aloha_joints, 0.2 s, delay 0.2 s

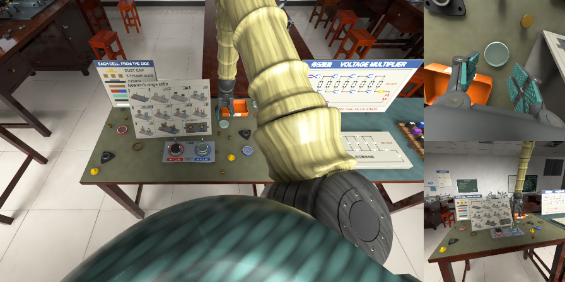R joints 116 23 -18 94 18 -21 -8, 664 -570 50, 0 0 -100, 61 79 0, 66. Torso joints 808. Base. Head -38 54. Camera 109 -46 833, 47 -36 -81, -62 -79 0
[2.021, 0.395, -0.311, 1.639, 0.322, -0.369, -0.135, 0.59, 0.808, 0.000, 0.000, 0.000, -0.663, 0.937]

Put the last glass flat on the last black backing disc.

[1.962, 0.412, -0.281, 1.602, 0.324, -0.348, -0.137, 0.59, 0.808, 0.000, 0.000, 0.000, -0.663, 0.936]
